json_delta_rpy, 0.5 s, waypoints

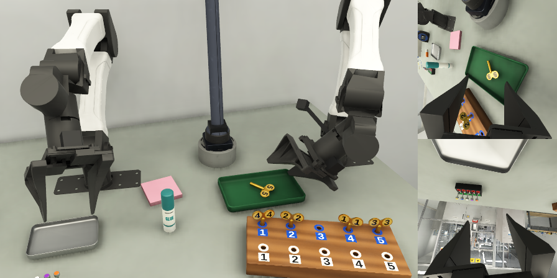R 293 -313 118, 75 12 -65, -35 90 -24, 75. L 159 119 73, -13 -66 -74, -17 75 -64, 75. Camera 805 -154 557, -84 14 -52, 16 99 0

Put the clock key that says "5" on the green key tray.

{"left": {"position": {"x": 11.5, "y": 11.6, "z": 63.1}, "rotation": {"roll": -1.0, "pitch": -2.6, "yaw": -0.3}}}
